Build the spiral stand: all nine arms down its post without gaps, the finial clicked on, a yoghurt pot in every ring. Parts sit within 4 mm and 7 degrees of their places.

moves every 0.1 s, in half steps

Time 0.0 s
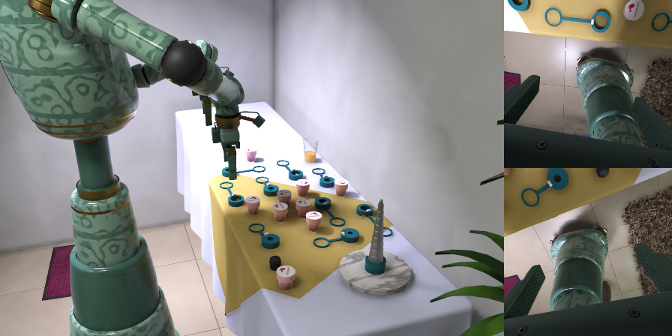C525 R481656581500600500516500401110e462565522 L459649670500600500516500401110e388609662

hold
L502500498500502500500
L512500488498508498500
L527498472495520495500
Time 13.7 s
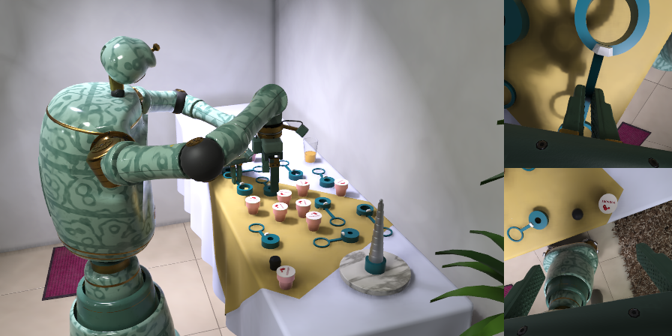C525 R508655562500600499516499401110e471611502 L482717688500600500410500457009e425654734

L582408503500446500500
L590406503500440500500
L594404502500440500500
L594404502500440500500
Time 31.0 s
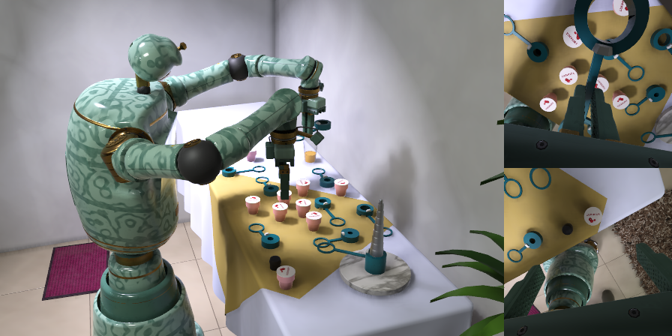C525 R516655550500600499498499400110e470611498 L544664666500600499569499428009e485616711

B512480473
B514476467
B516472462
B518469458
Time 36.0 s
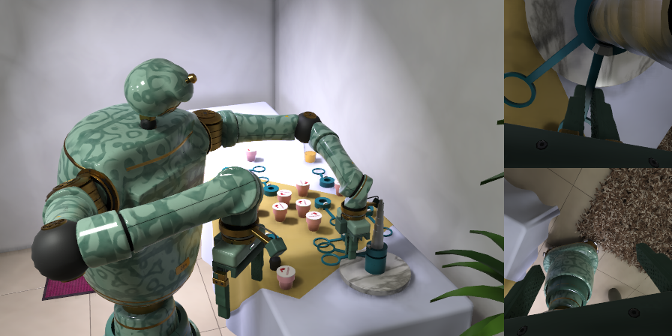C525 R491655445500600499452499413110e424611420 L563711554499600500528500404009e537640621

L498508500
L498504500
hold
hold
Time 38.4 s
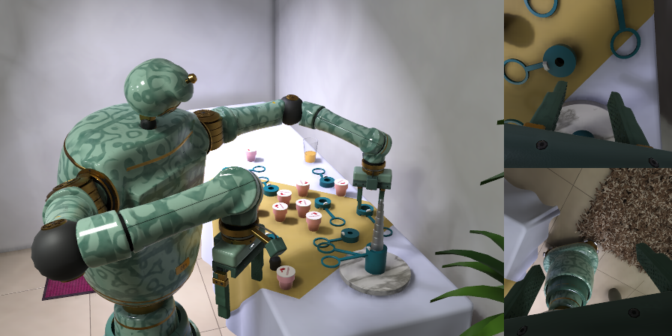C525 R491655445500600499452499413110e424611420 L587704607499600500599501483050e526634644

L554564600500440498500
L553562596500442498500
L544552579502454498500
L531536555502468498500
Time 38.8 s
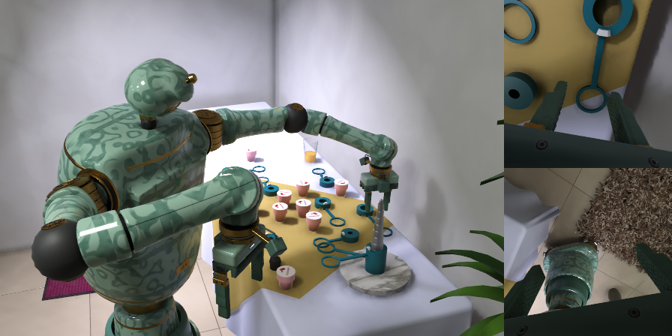C525 R491655445500600499452499413110e424611420 L597716625499600500598501521050e528640640

L518520529502480498500
L506508511
hold
hold
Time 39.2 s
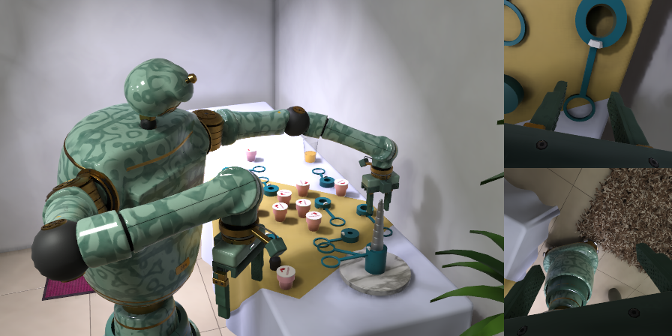C525 R491655445500600499452499413110e424611420 L598718628500600500596500527050e529641638

L500500500
hold
hold
L497516496500500500480
L497536494498498500500
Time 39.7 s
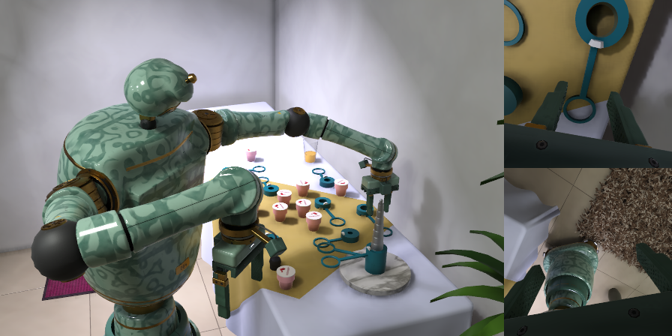C525 R491655445500600499452499413110e424611420 L598720627500600500596500527033e530642638

L497552496
L500554498500498500500e510522476
L498538498
L500518498
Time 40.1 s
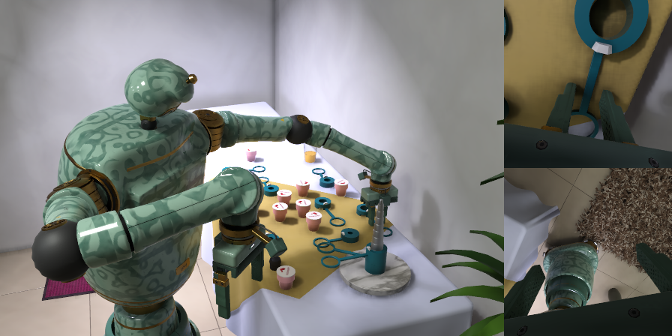C525 R491655445500600499452499413110e424612420 L598730627500600500596500529030e531646634

L498506500
L500502500
hold
L500502500500500500471
hold
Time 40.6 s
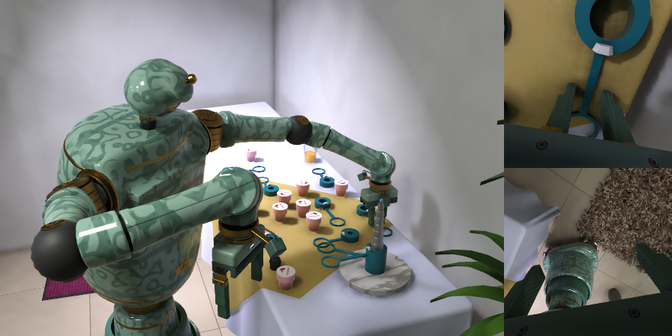C525 R491655445500600499452499413110e424612420 L598730627500600500596500529019e531647633

L498502500
hold
hold
hold
L497486496500502502500
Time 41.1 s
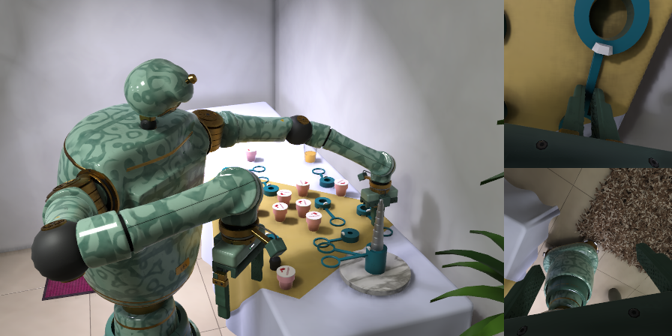C525 R491655445500600499452499413110e424612420 L598730627500600500596500528009e531647633

L499468492
L498440478500506500500
L494418460500512500500
L492402438500516500500
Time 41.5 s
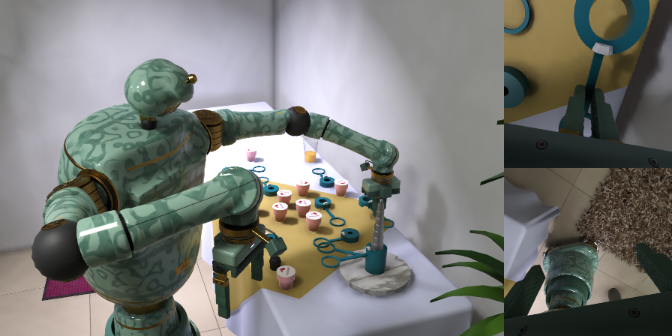C525 R491655445500600499452499413110e424611420 L597716620500600500597500522009e530641637

L494396424500520500500
L493396418500522500500
L492394414498524502500
L492396414498524502500e515454471
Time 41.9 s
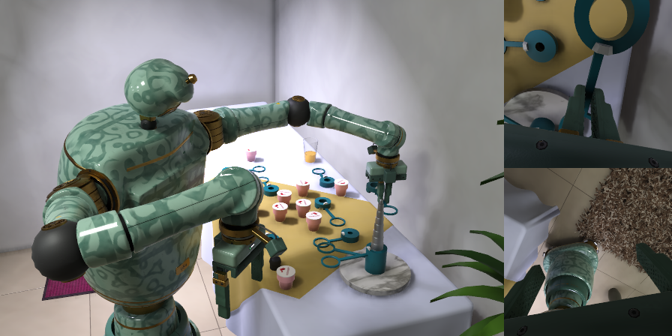C525 R491655445500600499452499413110e424612420 L596695603500600499600500506009e531633637

L491394412500524502500e517452462
L491396412500522500500
L491400412500522500500
L493410408500524500500
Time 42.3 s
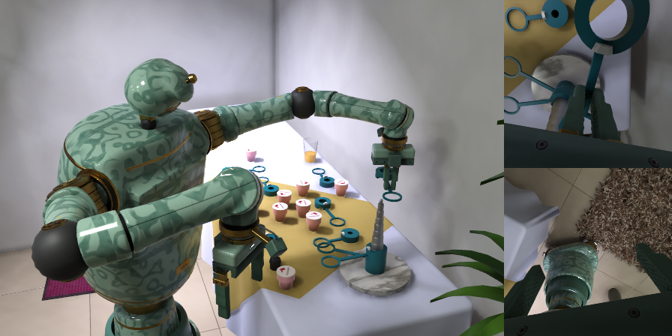C525 R491655445500600499452499413110e424611420 L594673584500600499599500490009e534623628

L491426400500526500500
L489450388500530500500
L487474380500532500500
L488494372500534500500
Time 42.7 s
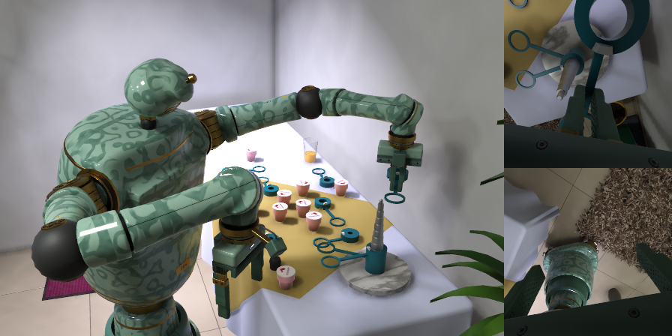C525 R491655445500600499452499413110e424611420 L592664560499600500595500468009e538618612

L487502370500534500500
L487504380500532498500
L490504392500528498500
L494502424500520498500
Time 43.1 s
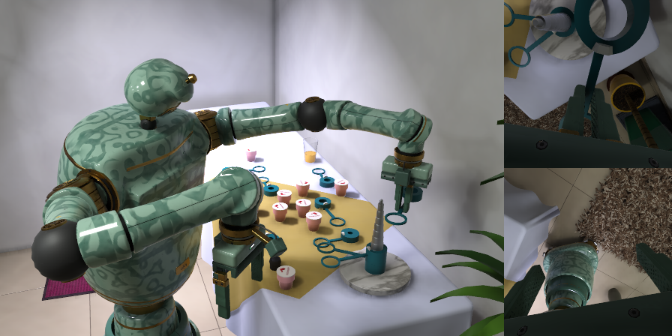C525 R491655445500600499452499413110e424611420 L589665536499600500585501448009e539619589

L495502452500514498500
L498500478
hold
L500498502500500500500
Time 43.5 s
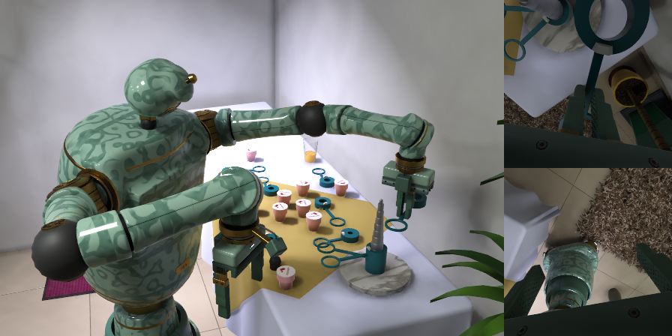C525 R491655445500600499452499413110e424611420 L589666531500600500583500444009e538619582

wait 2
L498498500
hold
L487498509
L469498520
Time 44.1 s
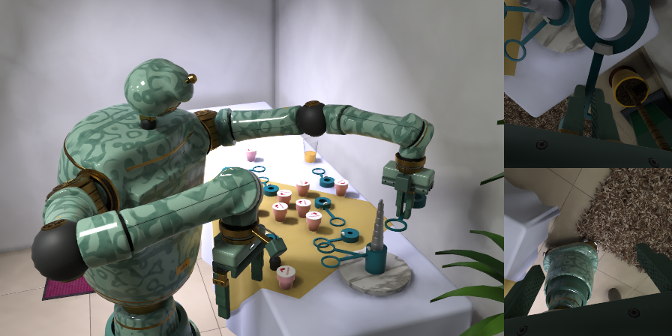C525 R491655445500600499452499413110e424611420 L588666532500600500583500444009e538619584

L444500537
L418500552
L418508552
L444520535
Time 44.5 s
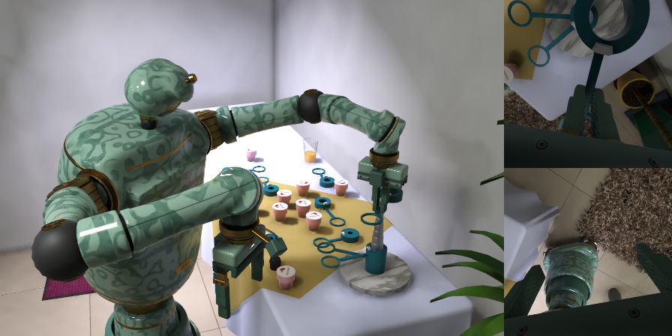C525 R491655445500600499452499413110e424611420 L574667541501600499583499444009e539617605

L473544517502498502500
L491572506
L496592503
L498600502
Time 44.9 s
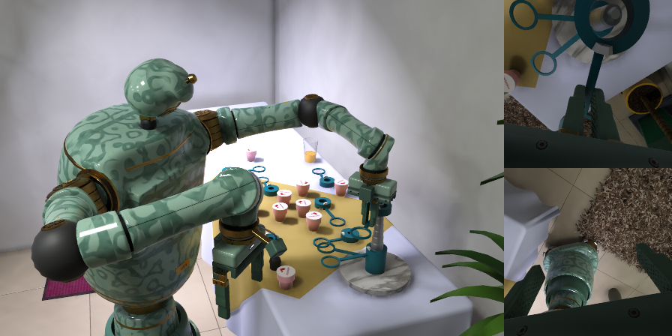C525 R491655445500600499452499413110e424611420 L571681543500600500583500445009e540624608

L498590500
L500566500
L500540500
L498516500
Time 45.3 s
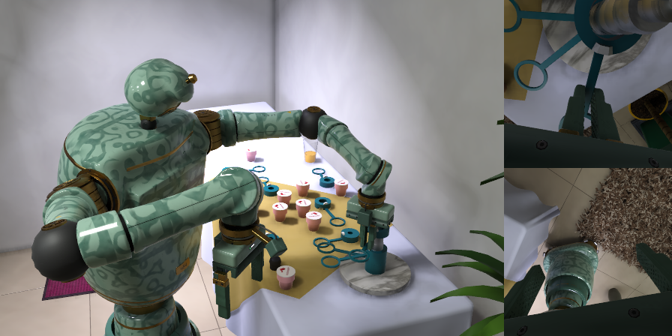C525 R491655445500600499452499413110e424611420 L571696543500600500583500445009e540632608

hold
hold
hold
L500502502
L500510502
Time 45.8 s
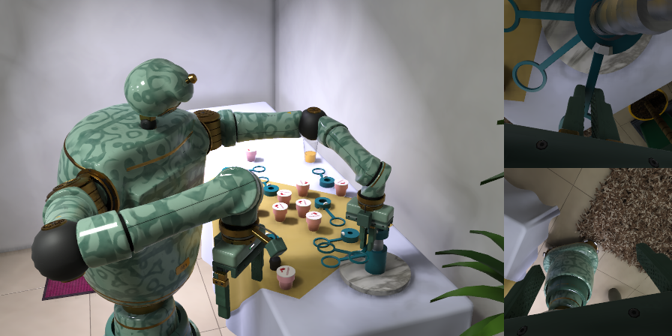C525 R491655445500600499452499413110e424611420 L571697543500600500583500445009e540632608

L498520500
L498528500500502500500
L498530502
L500528502
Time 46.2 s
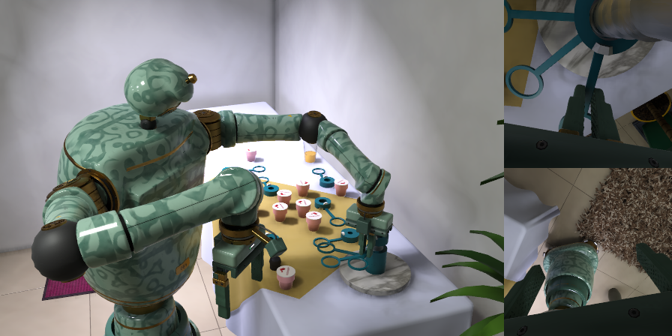C525 R491655445500600499452499413110e424611420 L570703543500600500583500444009e540636608

L500522500
L498520500
L498514500
L500508500
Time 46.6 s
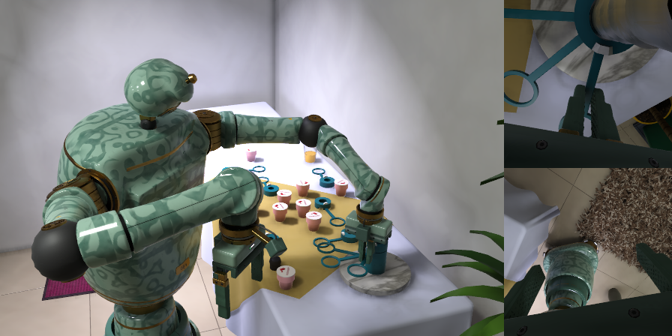C525 R491655445500600499452499413110e424611420 L571707543500600500583500444009e540638607

hold
hold
hold
hold
R498498500500500500460 L498500500500500500521
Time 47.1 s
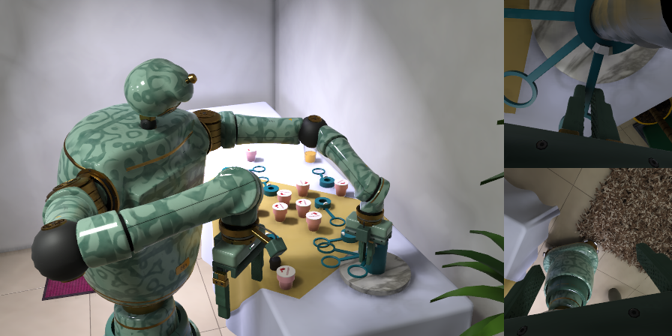C525 R491655445500600499452499413108e424611420 L571708543500600500583500444010e540638607

R498498500500500500460
R500500500500500500460
R500500500500500500480
hold
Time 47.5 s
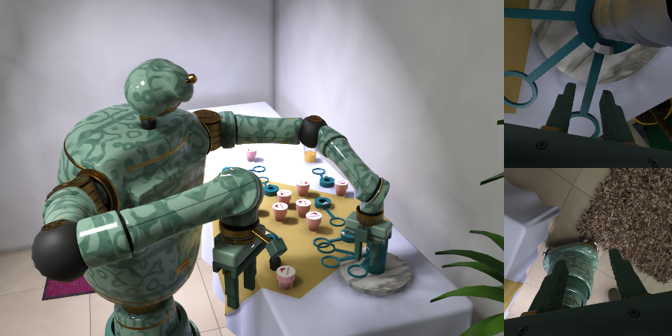C525 R491655445500600499452499413050e424611420 L571708543500600500583500444030e540638607

hold
L498492498
L495482495
L495460493
L497436494
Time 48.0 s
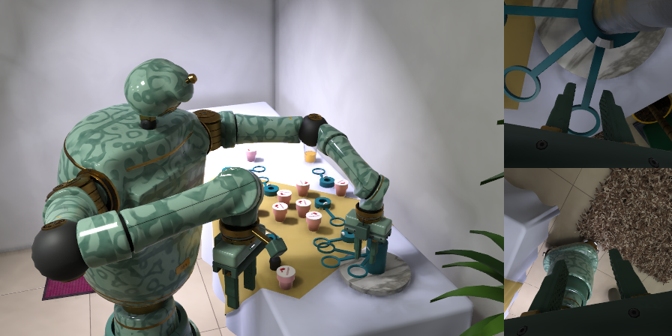C525 R491655445500600499452499413050e424611420 L570704542500600500583500444030e540636607

L505414505
R498498502 L516396519498500500500
L526386532
L535384542
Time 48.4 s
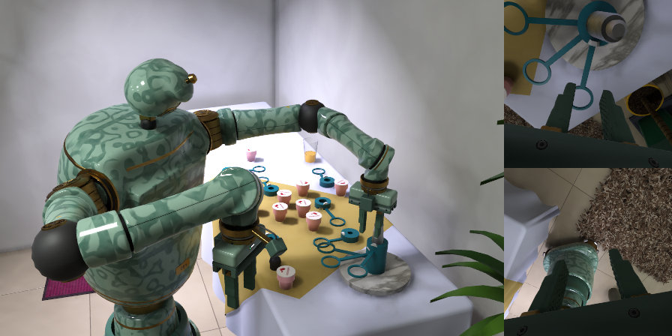C525 R491655445500600499452499413050e424611420 L573683545500600499583499444030e540626610

L543390553
L551402564
L556422569
L554444569
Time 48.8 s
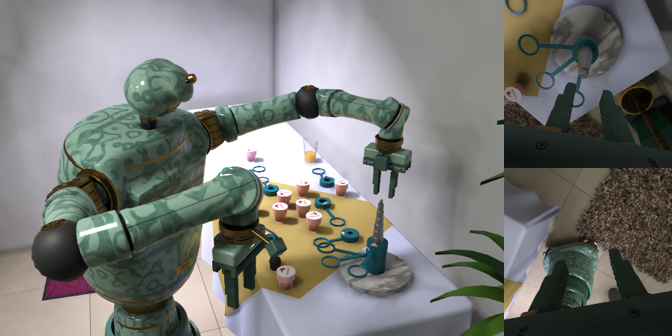C525 R491655445500600499452499413050e424611420 L584662558500600499583500444030e538617614

L545462557
L532478541
L519488523
hold
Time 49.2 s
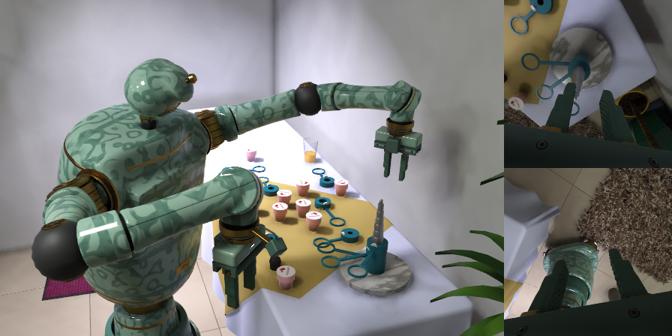C525 R491655445500600499452499413050e424611420 L591657567500600499583500444030e537616614

L500498502
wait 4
R498498500
hold
hold
hold
B500501501
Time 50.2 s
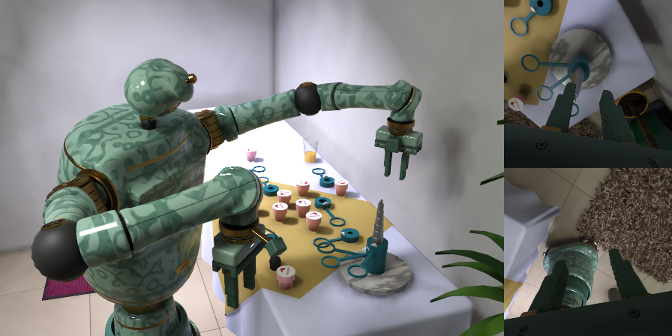C525 R491655445500600499452499413050e424611420 L591657567500600499583500444030e537615614

B499504505
B497508511
R499498504 B495513517
B493518522
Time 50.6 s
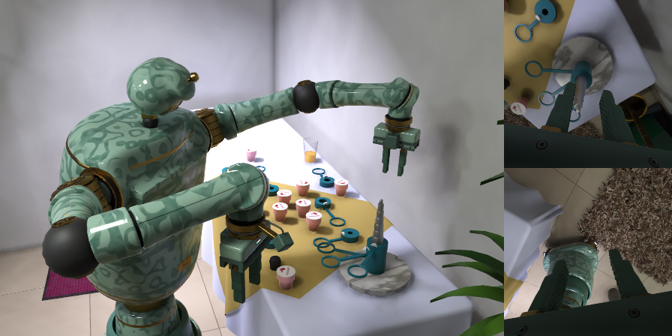C525 R494655450500600500454500411050e428611424 L591657576500600500584500446030e536615621

B492522527
B491525533
B489529538
B487533542
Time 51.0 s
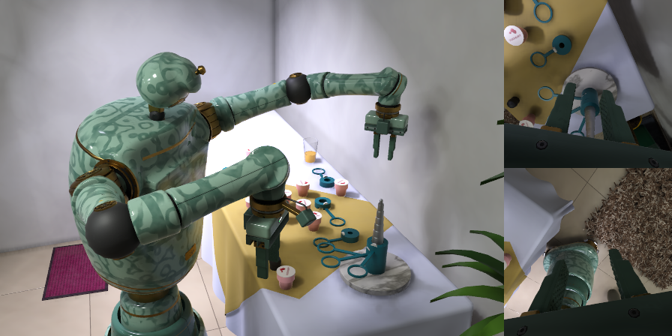C525 R505655469500600500463500407050e442611437 L590657603500600500589500455030e531615643

B486537547
B485540551
B483543556
B482545558
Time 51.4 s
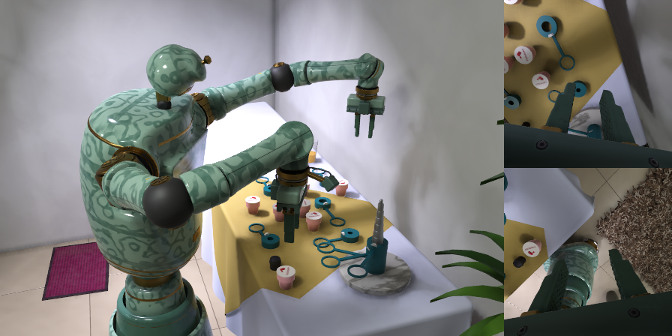C525 R519655502500600499477499403050e462611460 L583657647500600500595500468030e519616678

B480548562
B480550564
B479552567
B478552568
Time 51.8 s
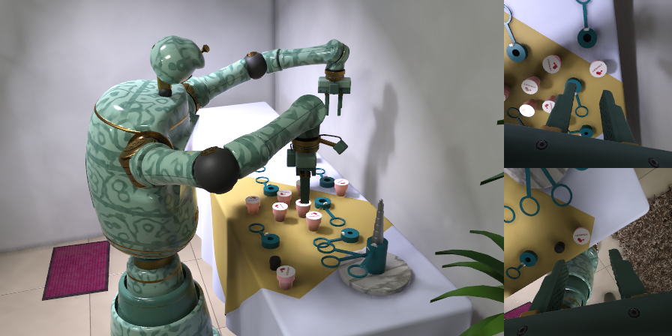C525 R529655545500600499496499400050e481611493 L565657700500600499599500487030e496615718

B478554570
B478554570
B478554570
B477554571
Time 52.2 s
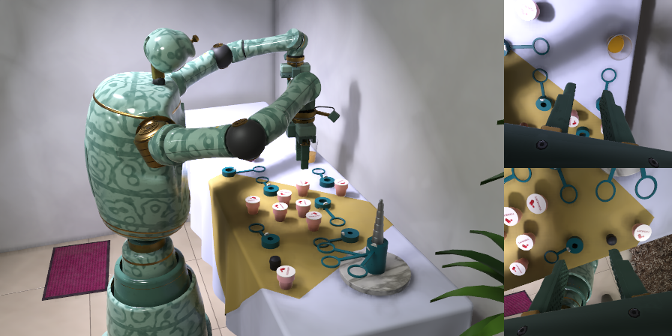C525 R531655594500600499517499401050e494611533 L534657753500600499600500508030e462616756

B477555571
B478554569
B479552568
B479551566
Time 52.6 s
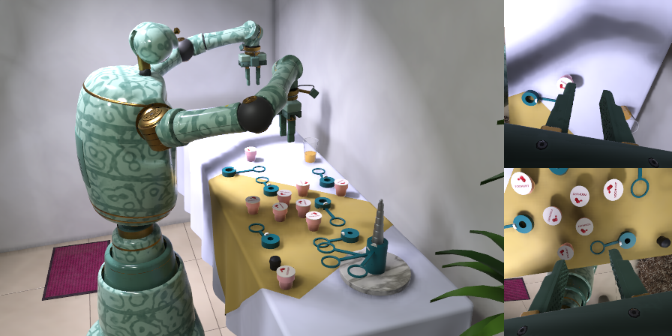C525 R522655642500600499537499407050e499611575 L492657798500600499596500528030e421616786

B480549563
B481546560
B483544557
B484541553
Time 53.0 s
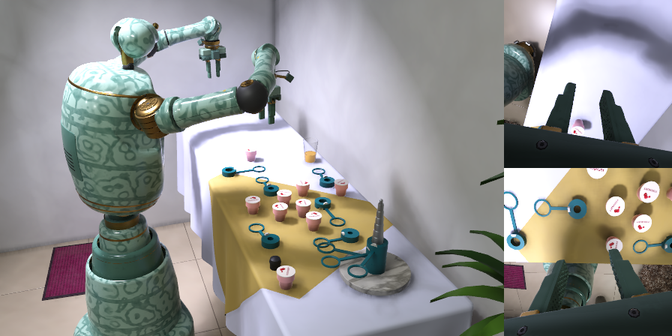C525 R507655682500600499553499415050e496611612 L448657830501600500589500545030e381616805

B485538549
B486536546
B488532541
B490528536
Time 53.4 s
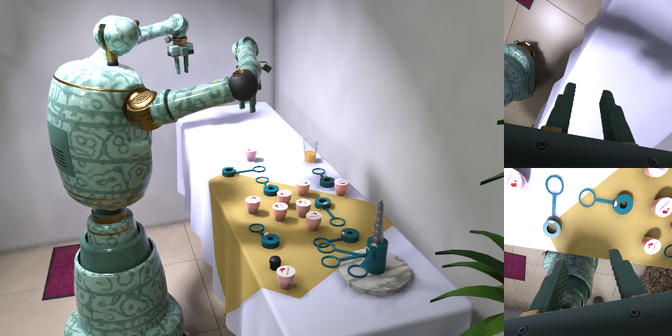C525 R490655710501600499564499423050e489611638 L412657848501600500582500557030e349616814

B491523530
B493520525
B494516520
B496511514
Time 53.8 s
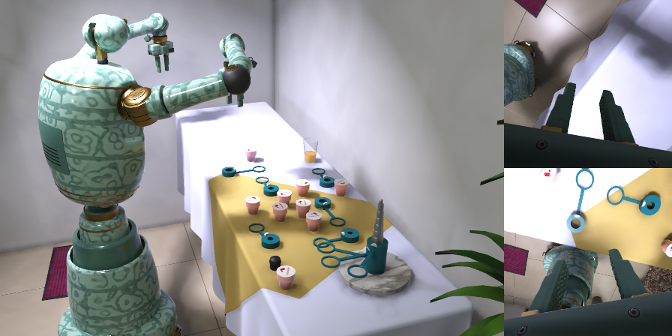C525 R479655724501600499570499428050e484611653 L391657856501600500577500563030e331615818

B498506508
hold
hold
hold
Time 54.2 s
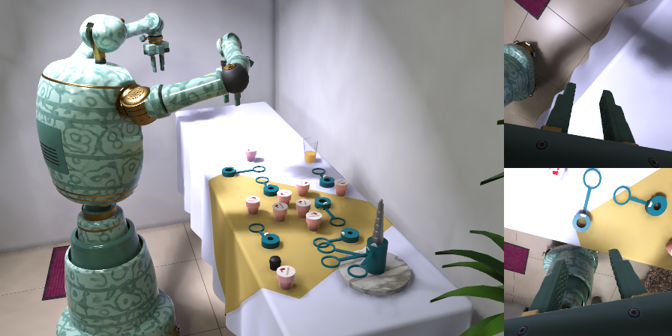C525 R477655727501600500571499429050e483611656 L387657857501600500577500564030e327616818

hold
R500504500500510500500
R502512502500522500500
R504522501500538500500
